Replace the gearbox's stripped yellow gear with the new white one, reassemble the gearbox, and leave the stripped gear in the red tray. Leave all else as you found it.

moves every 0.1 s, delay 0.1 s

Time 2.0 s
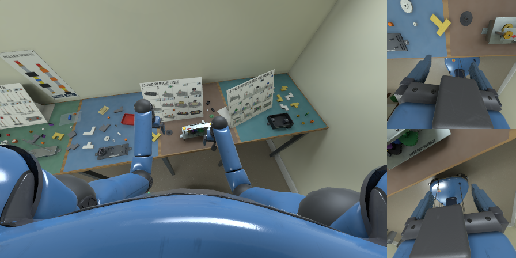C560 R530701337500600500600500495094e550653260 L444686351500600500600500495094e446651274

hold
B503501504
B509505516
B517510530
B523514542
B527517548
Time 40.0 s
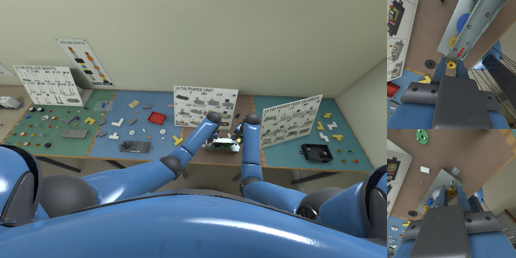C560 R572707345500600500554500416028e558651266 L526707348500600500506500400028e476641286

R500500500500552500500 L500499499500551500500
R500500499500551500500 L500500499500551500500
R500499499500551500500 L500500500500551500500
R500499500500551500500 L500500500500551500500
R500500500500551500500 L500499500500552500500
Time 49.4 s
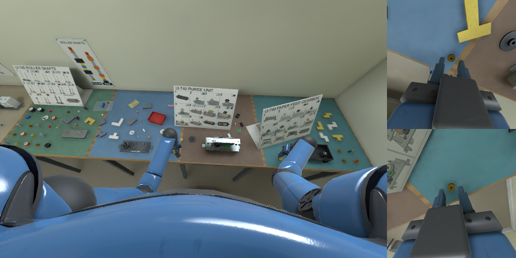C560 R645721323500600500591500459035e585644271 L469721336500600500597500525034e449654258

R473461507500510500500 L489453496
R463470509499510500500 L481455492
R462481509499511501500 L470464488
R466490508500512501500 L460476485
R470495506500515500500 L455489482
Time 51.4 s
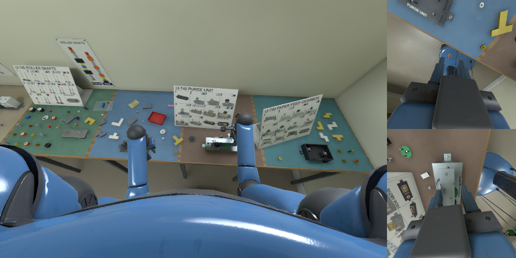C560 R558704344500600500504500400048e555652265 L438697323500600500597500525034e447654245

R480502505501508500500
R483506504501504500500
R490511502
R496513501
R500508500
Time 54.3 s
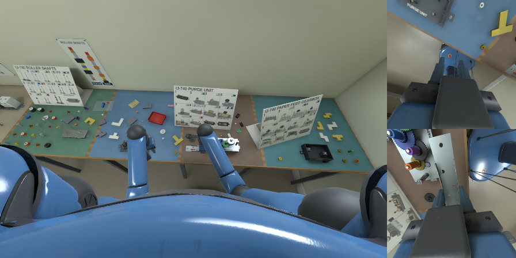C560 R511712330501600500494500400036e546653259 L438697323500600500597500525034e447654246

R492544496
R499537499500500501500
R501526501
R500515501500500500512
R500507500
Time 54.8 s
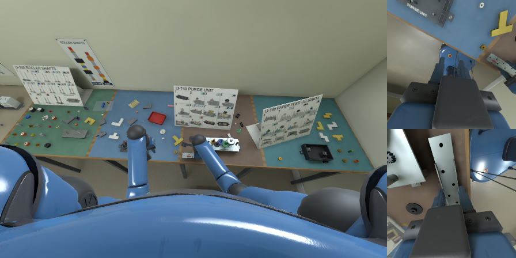C560 R508732329500600500494500400036e544652262 L438697323500600500597500525034e447654245

hold
hold
hold
hold
hold
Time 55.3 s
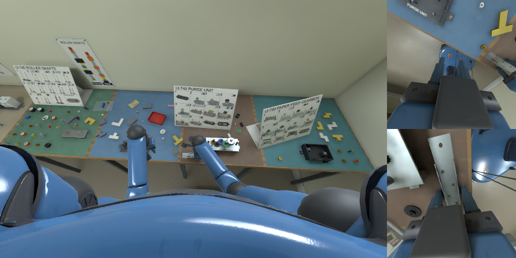C560 R508733329500600500494500400048e544652262 L438697323500600500597500525034e447654246

hold
R500492499
R500483500
R500476500
R500471500500500500477
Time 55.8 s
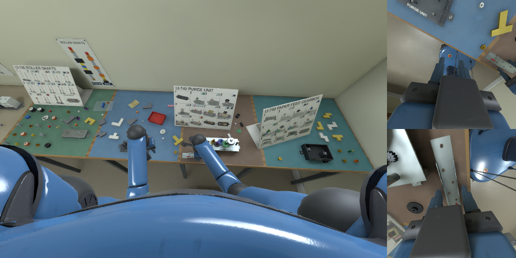C560 R508727329500600500494500400048e545652260 L438697323500600500597500525034e447654246

R502464502
R506459505
R514462511
R522468517500500500500
R529479523
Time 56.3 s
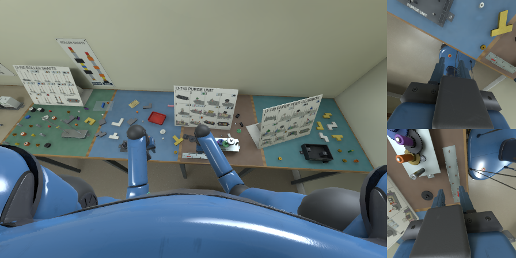C560 R514707334500600500494500400025e547652261 L438697323500600500597500525034e447654246

R533489527
R536496528
R535499527
R527502521
R518506514
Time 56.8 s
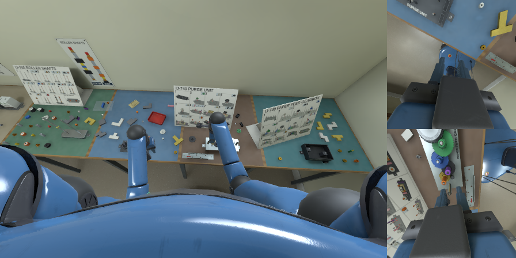C560 R532704347500600500494500400025e549650269 L438697323500600500597500525034e447654245

R509514506
R502519502
R499519500
R499514500
R500507500
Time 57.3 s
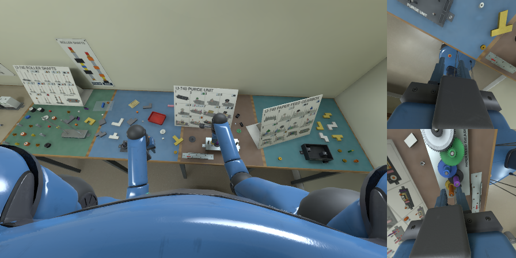C560 R534713349500600500494500400025e549650271 L438697323500600500597500525034e447654246

R500502500
hold
R500500499500500500475
hold
hold
hold
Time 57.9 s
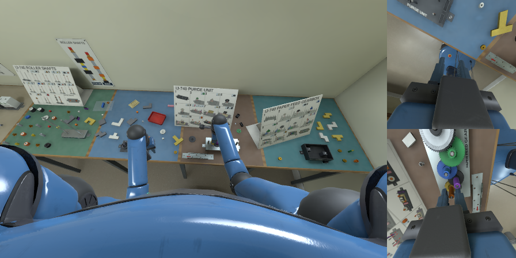C560 R534714349500600500494500400012e549650271 L438697323500600500597500525034e447654246

hold
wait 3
R500488500
R500475500
R500470500
R500471497
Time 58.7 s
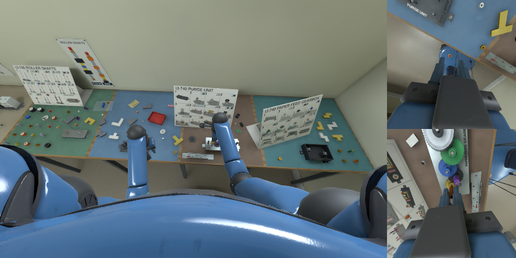C560 R534707349500600500494500400012e549650270 L438697323500600500597500525034e447654245

R503480488
R506490477
R509497463
R511502453
R511513453
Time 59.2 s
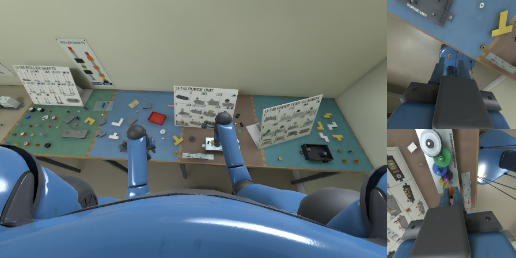C560 R537699336500600500494500400012e552653255 L438697323500600500597500525034e447654245

R510526460
R506539474
R503547487
R501545495
R500537499
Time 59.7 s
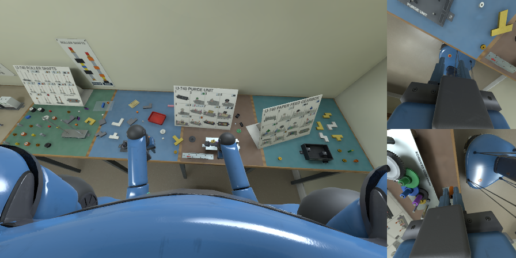C560 R540718321500600500494500400012e554654243 L438697323500600500597500525034e447654246

R500526500
R500515500500500500513
R500506500
hold
R500500499
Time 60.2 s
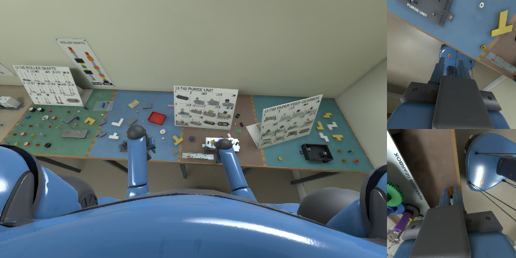C560 R540729321500600500494500400014e554654244 L438697323500600500597500525034e447654246

hold
hold
hold
hold
R500488500
R500475501
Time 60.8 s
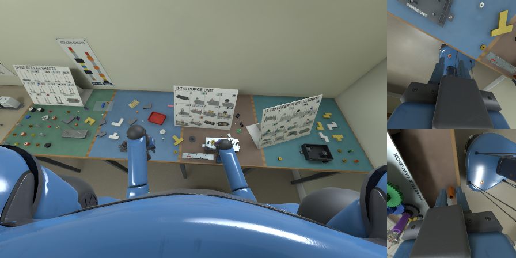C560 R540728321500600500494500400025e554654243 L438697323500600500597500525034e447654246

R500463503
R500456507
R500459517
R499467527500500500500
R498481538
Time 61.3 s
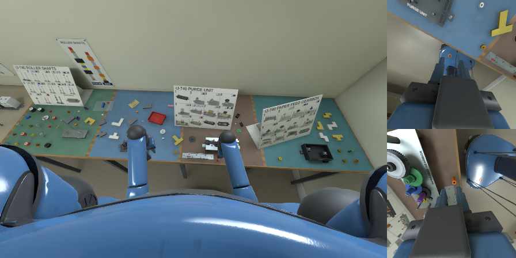C560 R540707327500600500494500400025e553654250 L438697324500600500597500525034e447654246

R498493544
R499500537
R499506526
R500513513
R500517503
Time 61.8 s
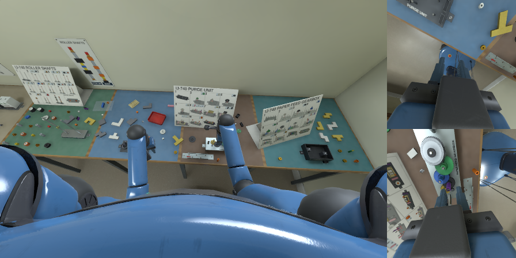C560 R540706344500600500494500400025e551651266 L438697323500600500597500525034e447654245

R500517499
R500514499
R500508500
R500502500
hold
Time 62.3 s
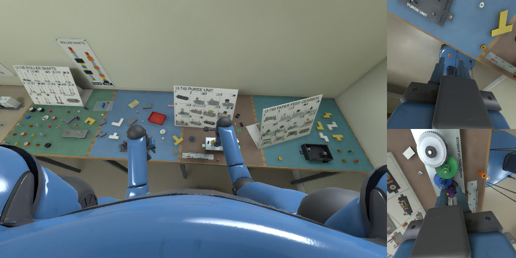C560 R540713345500600500494500400025e551652266 L438697323500600500597500525034e447654246

R500500499500500500475
hold
hold
R500499500
hold
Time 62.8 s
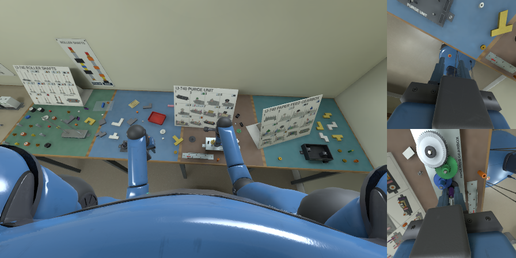C560 R540713345500600500494500400012e551652266 L438697323500600500597500525034e447654246

hold
hold
hold
R500489500
R500479500
R500474500
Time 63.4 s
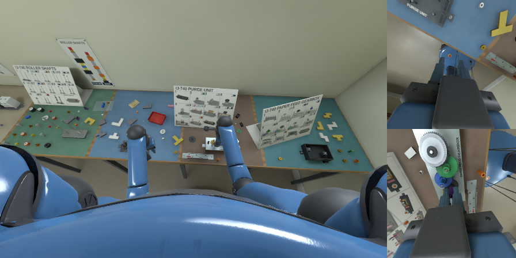C560 R540709345500600500494500400012e551652266 L438697323500600500597500525034e447654245

R501475498
R504482490
R509490479
R515496467
R519503458
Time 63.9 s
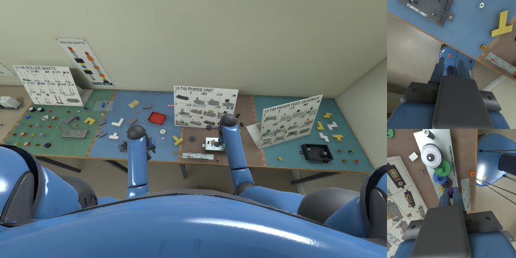C560 R544700336500600500494500400012e553653257 L438697323500600500597500525034e447654245

R519514459
R515526467
R510539479
R505546489
R502544496
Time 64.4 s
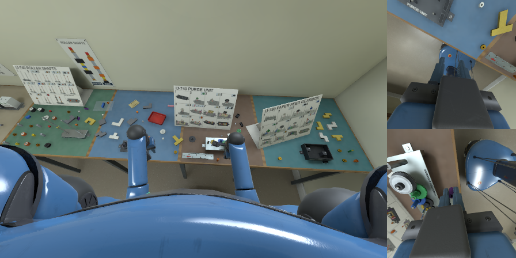C560 R551717321500600500494500400012e554654241 L438697324500600500597500525034e447654246

R500537499
R500525500
R500515500501500500513
R500506500
R500501500
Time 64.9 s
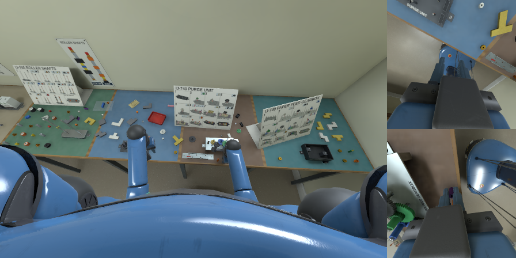C560 R551730320500600500494500400012e554654242 L438697323500600500597500525034e447654246

hold
hold
hold
hold
hold
R500485500
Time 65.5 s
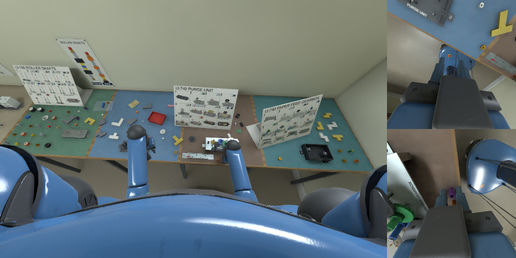C560 R551730320500600500494500400025e554654242 L438697323500600500597500525034e447654246

R500470501500500500503
R501459504
R504453509
R509458521
R513468533
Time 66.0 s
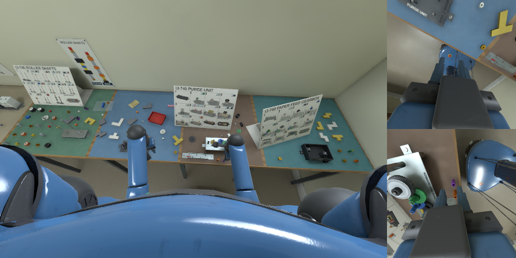C560 R552711324500600501494501400028e554654245 L438697323500600500597500525034e447654246

R517482543
R519494548
R516501540
R511505528
R506509514
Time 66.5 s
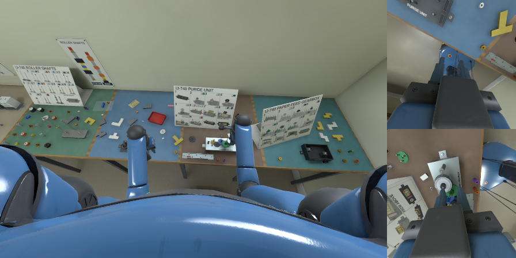C560 R561705345500600500494500400028e556651266 L438697323500600500597500525034e447654245

R502512503
R500512499
R499510499
R500506500
hold
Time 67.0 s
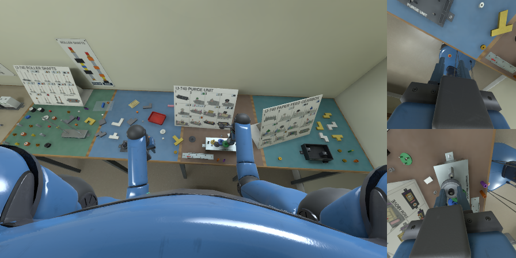C560 R562710348500600500494500400028e556651268 L438697323500600500597500525034e447654246

hold
R500499500500500500472
hold
hold
hold
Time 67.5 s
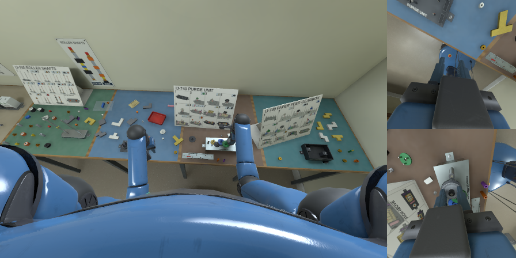C560 R562711348500600500494500400018e556651268 L438697323500600500597500525034e447654246

hold
hold
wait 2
R500488499
R501477499
R508481496
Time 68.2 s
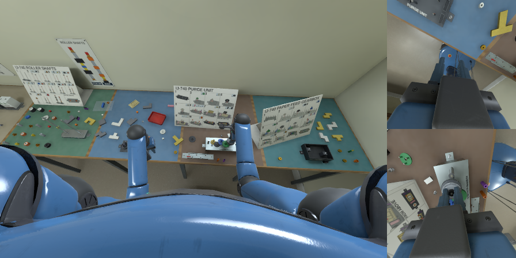C560 R562707347500600500494500400015e556651267 L438697323500600500597500525034e447654245

R517490493
R529496488
R538499484
R542501482
R543501482
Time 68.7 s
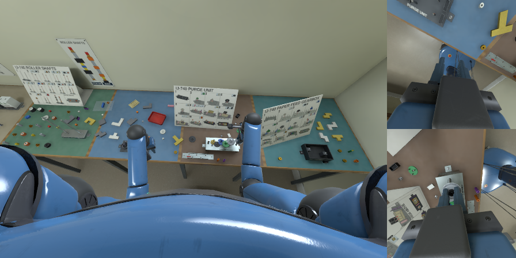C560 R576703341500600500494500400015e559652263 L438697323500600500597500525034e447654245

R543504481
R541508482
R537517485
R533526487
R523535491
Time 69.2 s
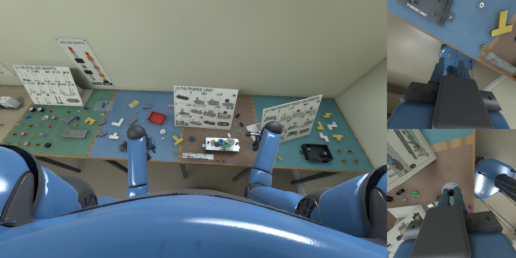C560 R599709332500600500494500400015e563652261 L438697323500600500597500525034e447654246

R513540495
R505540498
R501536499
R499526500
R499515500500500500513
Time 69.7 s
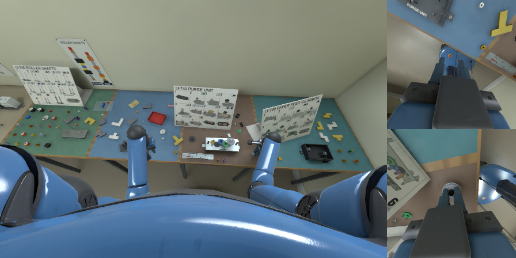C560 R604730329500600500494500400015e565652263 L438697323500600500597500525034e447654245

R500506500
hold
hold
hold
hold
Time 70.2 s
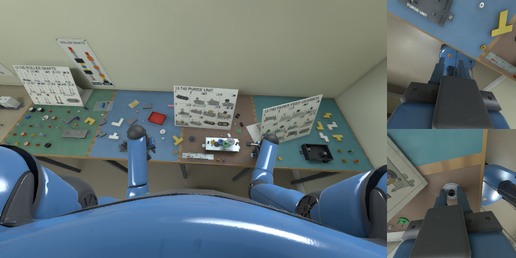C560 R604733330500600500494500400028e566651263 L438697323500600500597500525034e447654245

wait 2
R500493500
R500485500
R500478500
R499472500500500500503
R496464502
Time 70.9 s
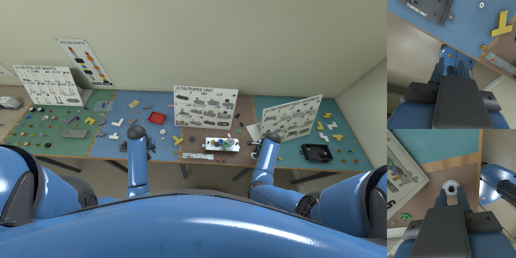C560 R604725330500600500494500400028e564652261 L438697323500600500597500525034e447654246

R491460504
R481463508
R471469512
R463479515
R459488517
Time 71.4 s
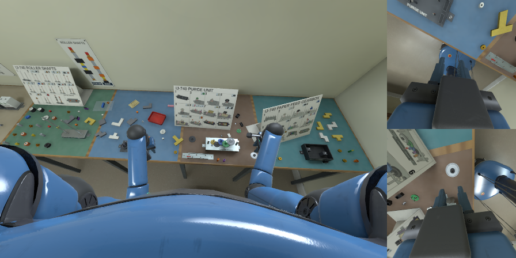C560 R594706334500600500494500400031e561652261 L438697323500600500597500525034e447654246

R458495518
R457498519
R457500518
R459501517
R468502513
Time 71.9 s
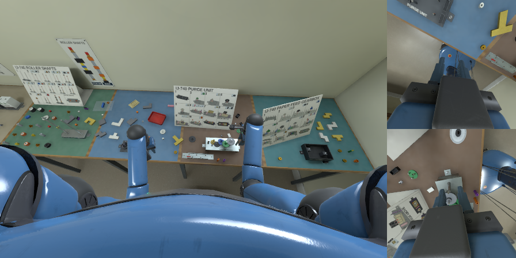C560 R570704344500600499494500400031e557651266 L438697323500600500597500525034e447654246

R478506509
R490513504
R498518501
R500518500
R500513500
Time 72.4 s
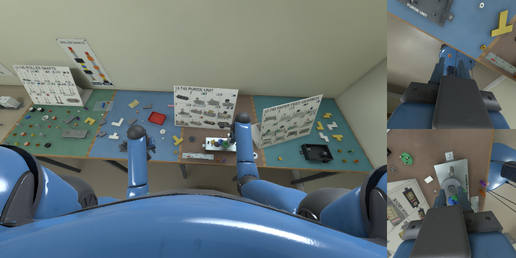C560 R562711348500600499494499400031e556651268 L438697323500600500597500525034e447654246

R500507500
hold
hold
R500499499500500500469
hold
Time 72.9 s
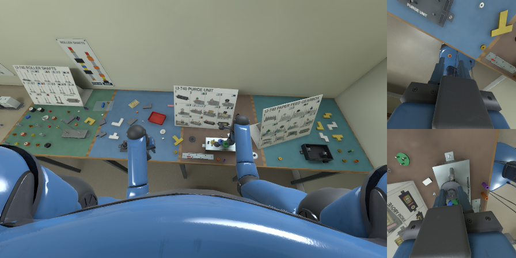C560 R562713348500600500494500400031e556651268 L438697323500600500597500525034e447654246

R501500500
hold
hold
hold
hold
hold
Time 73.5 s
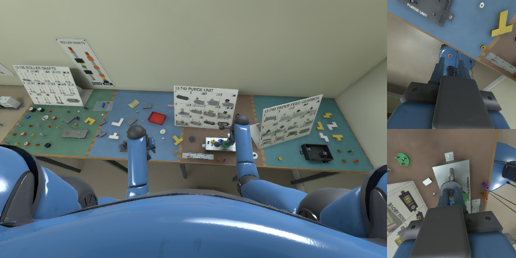C560 R562713348500600500494500400016e556651268 L438697323500600500597500525034e447654246

R500491500
R500482500
R500478500
R502478499
R511484494
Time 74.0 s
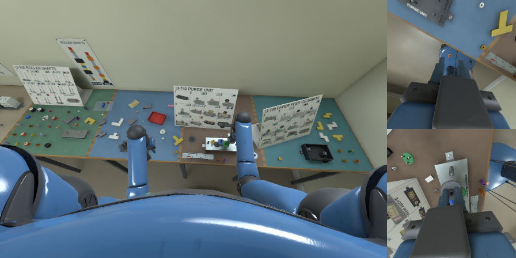C560 R562704348500600500494500400016e556651268 L438697323500600500597500525034e447654246

R522491487
R534496480
R542502476
R542513477
R536525479
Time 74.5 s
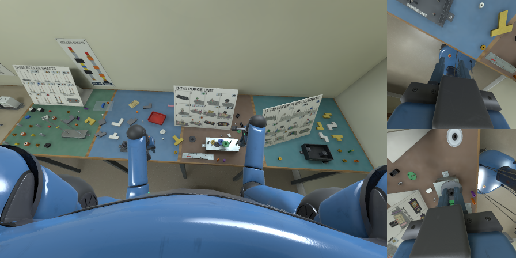C560 R581705337499600500494500400016e559653261 L438697323500600500597500525034e447654246

R525539486
R513548493
R505545497
R501537500
R500526500
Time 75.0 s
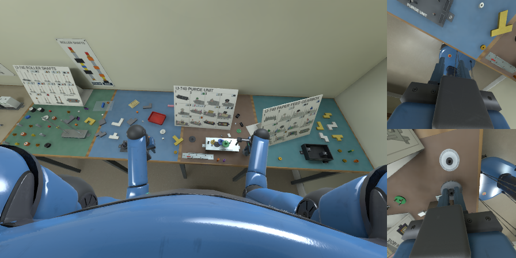C560 R588727333500600499494499400016e560653260 L438697323500600500597500525034e447654245

R499515500501500500514
R499506499
R500501500
R500500500
hold
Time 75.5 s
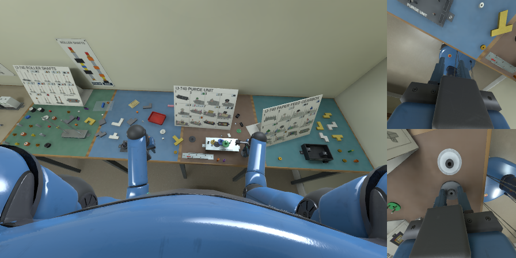C560 R588731333500600500494500400030e561653260 L438697323500600500597500525034e447654246

hold
R500482500
R499464500500500500494
R496457500
R491456502
R481460506
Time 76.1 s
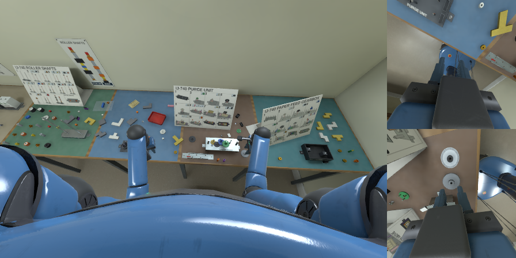C560 R586714333500600501494501400030e559653258 L438697323500600500597500525034e447654246

R470468510
R461480513
R456490515
R454496515
R456499514
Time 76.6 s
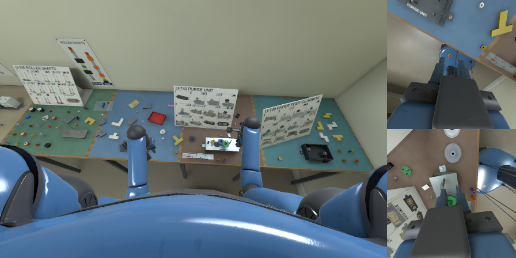C560 R565704340500600500494500400024e556653261 L438697323500600500597500525034e447654245

R465503511
R476506508
R488512504
R497518501
R500517499
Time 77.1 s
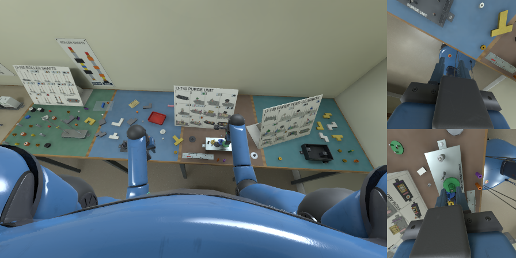C560 R554709344500600500494500400024e554652264 L438697323500600500597500525034e447654245

R501513499
R500507500
R500502500
hold
R500500500500500500476
hold
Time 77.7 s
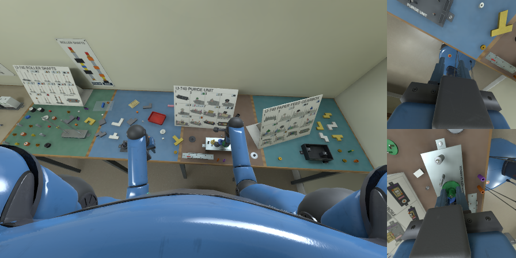C560 R554713344500600500494500400024e554652264 L438697323500600500597500525034e447654245

hold
hold
hold
hold
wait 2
R500489499
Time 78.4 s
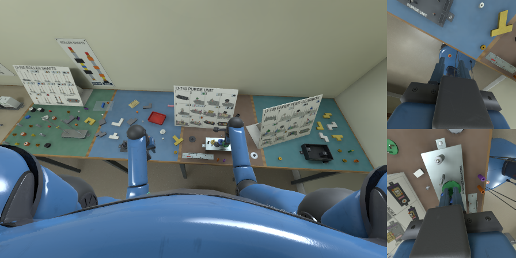C560 R554713344500600500494500400011e554652264 L438697323500600500597500525034e447654246

R500479499
R500475500
R498475500
R488481500
R476490500
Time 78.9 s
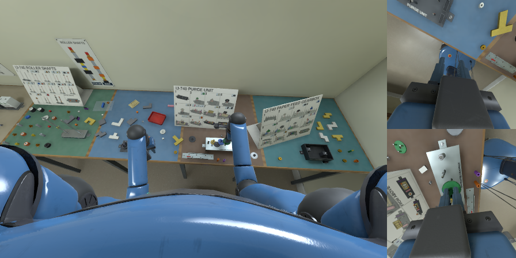C560 R551701344500600500494500400011e554652265 L438697323500600500597500525034e447654246

R462496500
R451498500
R447499500
R447500500
R447503500
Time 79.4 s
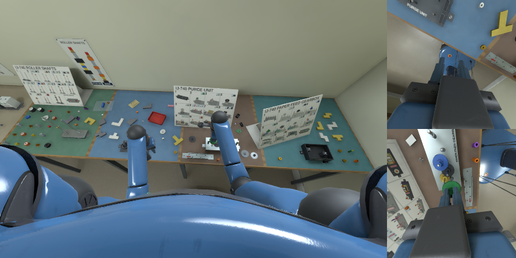C560 R526700344501600500494500400011e547651268 L438697323500600500597500525034e447654246

R448507500
R451515500
R455524500
R467536500
R480544500
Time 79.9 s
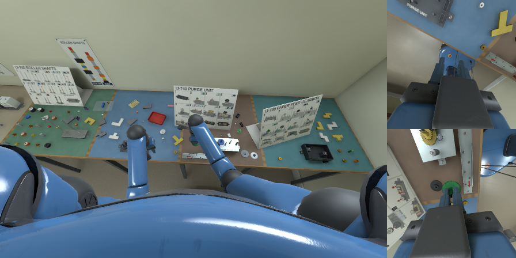C560 R500712344501600500494500400011e538647274 L438697323500600500597500525034e447654246

R491543500
R498537501
R501527500
R501515500500500500513
R501507499
